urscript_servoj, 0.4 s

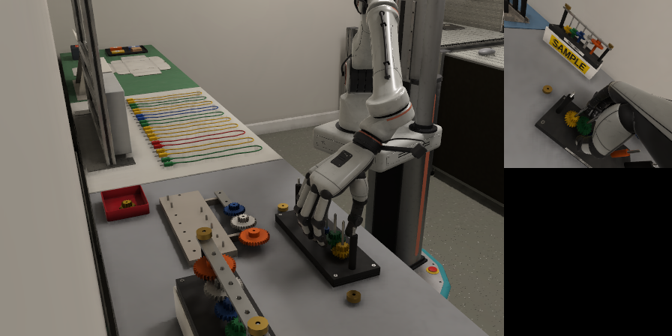R joints -45 35 89 -63 52 76, 628 411 862, 3 -2 -100, 98 -21 3, 55, tips 21 28 177, 30 104 178, 5 104 178, -18 106 173, -39 108 155. Torso joints 459. Base. Camera 1369 1073 1452, -56 -72 -40, -78 63 -3
servoj([-0.7821, 0.6108, 1.5513, -1.0985, 0.9073, 1.3233])
rq_move(152)
set_thumb([0.021, 0.028, 0.177])
set_index([0.030, 0.104, 0.178])
set_middle([0.005, 0.104, 0.178])
set_ring([-0.018, 0.106, 0.173])
set_little([-0.039, 0.108, 0.155])
set_torso([0.459])
set_base([0.000, 0.000, 0.0000])

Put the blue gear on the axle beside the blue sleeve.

servoj([-0.7814, 0.5329, 1.5070, -1.0442, 1.0073, 1.1700])
rq_move(153)
set_base([0.000, 0.000, -0.0003])
